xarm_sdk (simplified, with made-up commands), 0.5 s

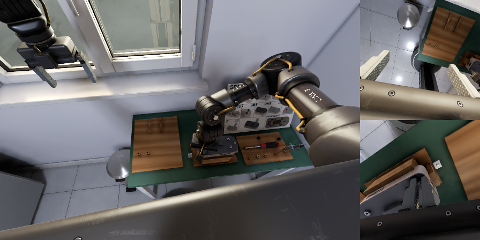R 360 -163 132, 0 0 -100, 35 94 0, 8. L 531 253 481, 0 0 -100, 0 -100 0, 110. Base. Camera 119 -12 801, 54 -10 -84, -18 -98 0
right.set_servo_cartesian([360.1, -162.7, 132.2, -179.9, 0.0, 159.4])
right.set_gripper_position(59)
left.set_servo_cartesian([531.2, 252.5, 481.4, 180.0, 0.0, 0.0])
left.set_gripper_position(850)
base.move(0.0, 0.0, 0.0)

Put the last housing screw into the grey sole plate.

right.set_servo_cartesian([360.3, -162.7, 132.0, -179.9, 0.0, 120.5])
right.set_gripper_position(0)
left.set_servo_cartesian([531.3, 252.3, 481.4, 180.0, 0.0, 0.0])
